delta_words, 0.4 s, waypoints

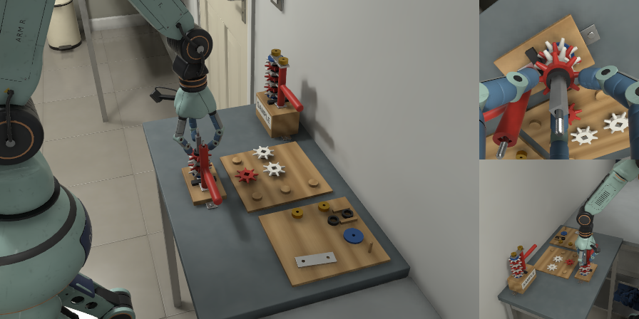R -98 661 926, 2 100 0, 68 -1 73, 41, tips 0 -29 147, 25 14 147, -24 14 147. Base. Camera 771, 0 61 79, 100 0 0

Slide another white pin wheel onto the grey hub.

R right 20 up 70 away 10 cw 6 open 16t500492500i507504500m493504500 B499500500
